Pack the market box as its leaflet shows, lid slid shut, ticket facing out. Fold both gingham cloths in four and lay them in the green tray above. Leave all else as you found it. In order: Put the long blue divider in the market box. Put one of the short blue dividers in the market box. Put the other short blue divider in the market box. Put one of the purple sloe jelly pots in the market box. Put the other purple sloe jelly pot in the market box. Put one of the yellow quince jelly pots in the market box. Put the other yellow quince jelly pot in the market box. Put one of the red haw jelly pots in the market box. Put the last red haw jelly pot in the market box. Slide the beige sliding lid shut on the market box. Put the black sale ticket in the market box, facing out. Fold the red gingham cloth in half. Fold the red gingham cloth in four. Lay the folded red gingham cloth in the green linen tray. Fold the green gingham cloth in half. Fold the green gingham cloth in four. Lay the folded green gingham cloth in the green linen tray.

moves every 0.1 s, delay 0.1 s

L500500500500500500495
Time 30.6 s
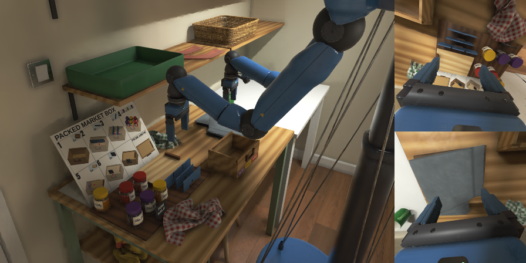C529 R541666619500600500456500410094e600618566 L482650508500600500456500410094e546616466

L500501500500499500500
L500502500500497500490
L500505500500493500500
L500508500500489500493
L500510501500487500500
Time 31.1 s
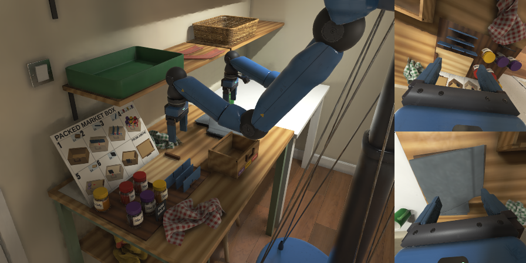C529 R541666619500600500456500410094e600618566 L482652508500600500463500407079e546616466

L500510501500487500494
L500510500500486500500
L500511501500486500495
L500511501500486500500
L500511500500486500495
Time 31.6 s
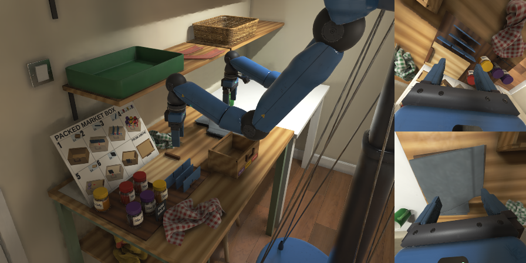C529 R541666619500600500456500410094e600618566 L482658509500600500488500401068e547617466

L499511500500486501500
L499511501500486501495
L500511501500485500500
L500511500501485500495
L500511500501486500500
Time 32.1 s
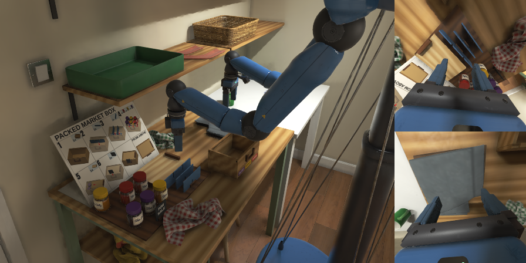C529 R541666619500600500456500410094e600618566 L482665509500600500517500401053e547617465

L500510501500486500494
L500510501500486500500
L499511501500486500495
L500511500500486500500
L500510500500486500495
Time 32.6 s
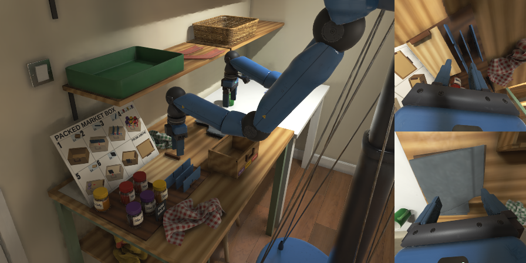C529 R541666619500600500456500410094e600618566 L481671509500600500543500410042e548617465

L500511500500486500500
L499511501500486501495
L500511501500486500500
L500510501500486500495
L499510501500486500500
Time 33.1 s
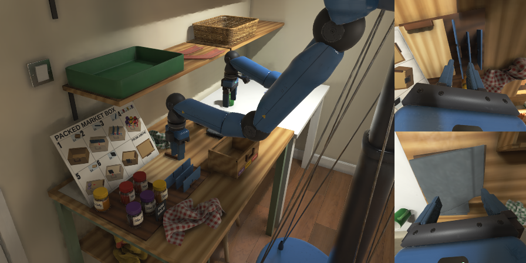C529 R541666619500600500456500410094e600618566 L481677510500600500566500425027e547617465

L499511501500486500497
L500511500500486500500
L500510500500487501500
L500507500500490501500
L500505500500493500500
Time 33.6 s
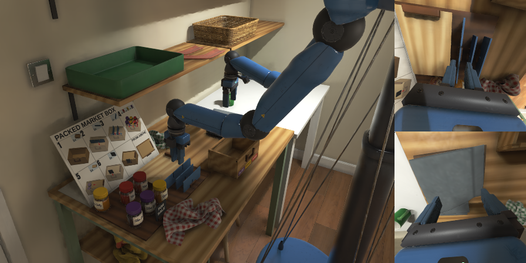C529 R541666619500600500456500410094e600618566 L481683510500600500583500444024e547617466

L500503500501496500500
hold
L500500500500500500500
hold
L500499500500500500494
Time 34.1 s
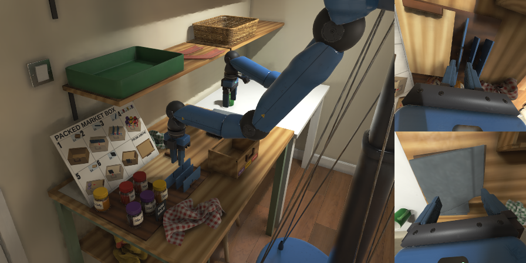C529 R541666619500600500456500410094e600618566 L481685510500600500586500449024e547617466

L500501500
L500503500500500500492
L500507500
L500511501
L500514501
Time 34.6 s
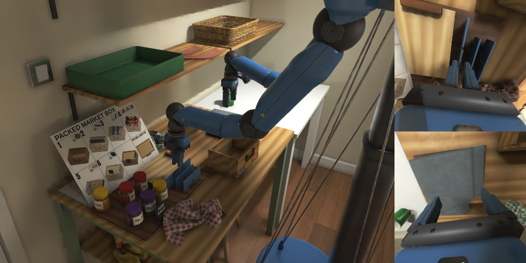C529 R541666619500600500456500410094e600618566 L481687510500600500586500449016e546617466

L500516500
L500517500
L500515500
L500511500
L500508500
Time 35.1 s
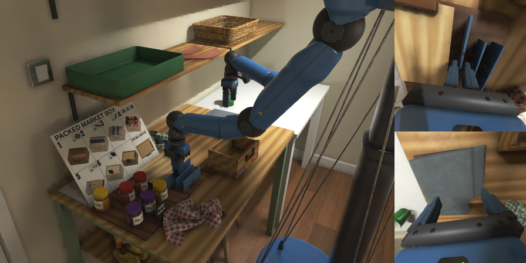C529 R541666619500600500456500410094e600618566 L481696510500600500586500449016e545615467

L500504500
hold
hold
L500500500500500500484
hold
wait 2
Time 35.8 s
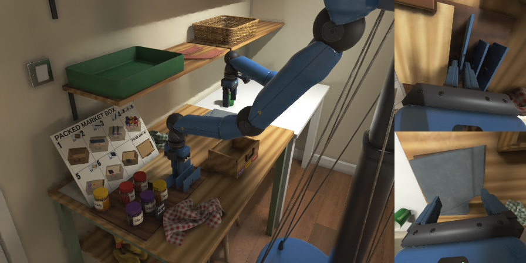C529 R541666619500600500456500410094e600618566 L481697511500600500586500449016e544615468

hold
hold
hold
hold
L500497499
L500493499
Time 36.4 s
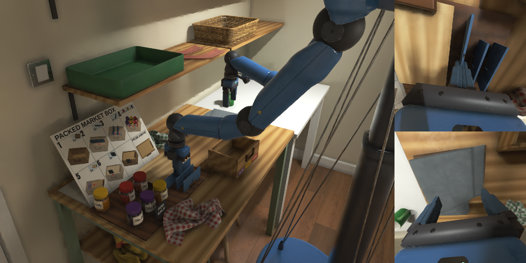C529 R541666619500600500456500410094e600618566 L481697510500600500586500449003e544615468

L501488500
L502483501
L502477501
L503473501
L506471502
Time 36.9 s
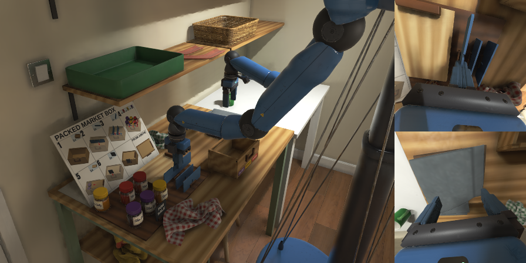C529 R541666619500600500456500410094e600618566 L481688511500600500586500449003e546616466

L508470504
L514472506
L520476510500501500500
L526480513
L530484515500501499500
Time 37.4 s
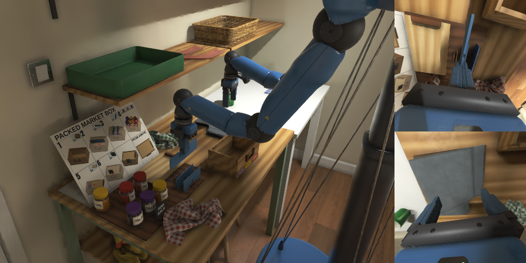C529 R541666619500600500456500410094e600618566 L489673515499600500586501448003e551619465

L532488517500501499500
L534492518500501500500
L534496519500501500500
L535499519
L535500519500501499500
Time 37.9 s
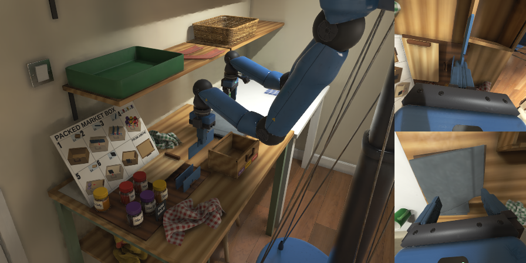C529 R541666619500600500456500410094e600618566 L509668526500600500585500447003e562622466

L535501519
L534501519500501500500
L534500519
L535500519500501500500
L535500519
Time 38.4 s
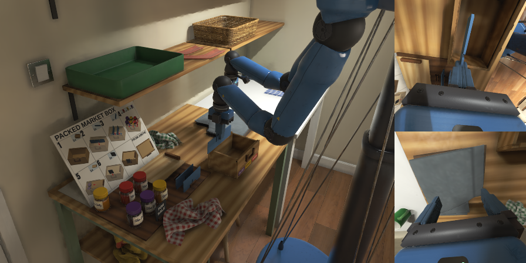C529 R541666619500600500456500410094e600618566 L526669536499600500584500445003e567623468

L532501518500501499500
L528503516
L521506512
L513508507
L506507503501501500500
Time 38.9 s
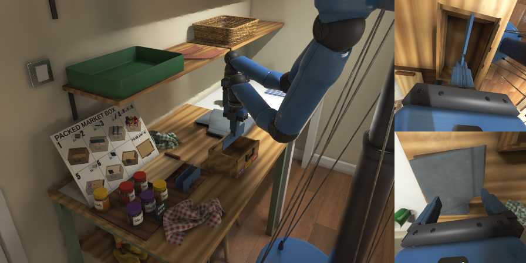C529 R541666619500600500456500410094e600618566 L541671544500600499583500444003e571623471

L502505500
L500503499500500500500
hold
hold
hold
L500501500
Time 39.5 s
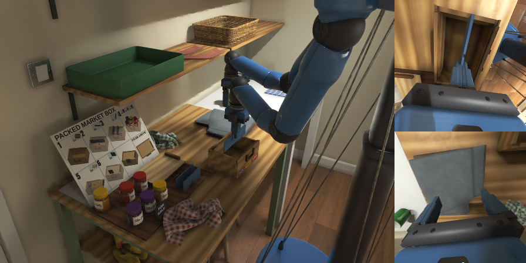C529 R541666619500600500456500410094e600618566 L542673544500600500583500444003e572623471

L500502500
L500504501
L501506501
L501507500
L500508500
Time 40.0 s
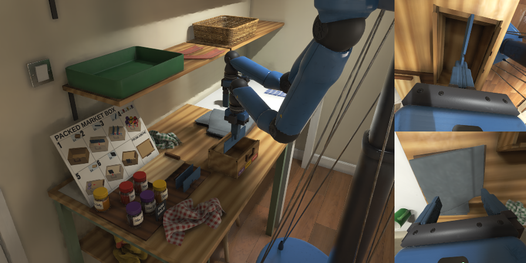C529 R541666619500600500456500410094e600618566 L542675545500600500583500444003e572623471

L500508500
L500508500
L500510499
L500511500
L500513500
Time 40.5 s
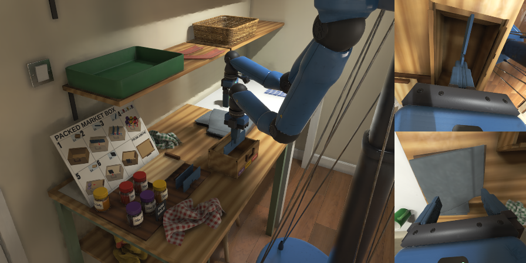C529 R541666619500600500456500410094e600618566 L542681545500600500583500444003e572623471

L500516500
L500517500
L500518500
L500518500
L500517500
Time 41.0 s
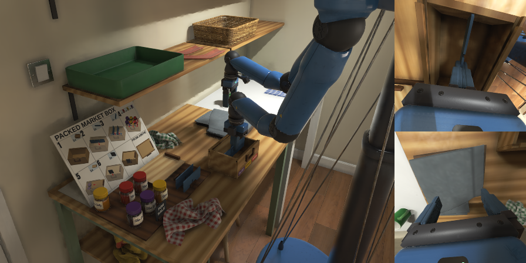C529 R541666619500600500456500410094e600618566 L542690545500600500583500444003e572623471

L500514500
L501512499
L501509499
L500506500
L500503500
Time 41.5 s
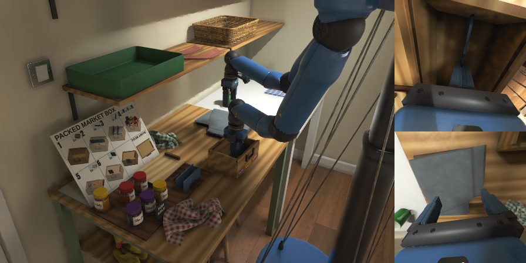C529 R541666619500600500456500410094e600618566 L542697545500600500583500444003e572622472

L500502500
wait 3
L500500500500500500514
L500500500500500500506
hold
hold
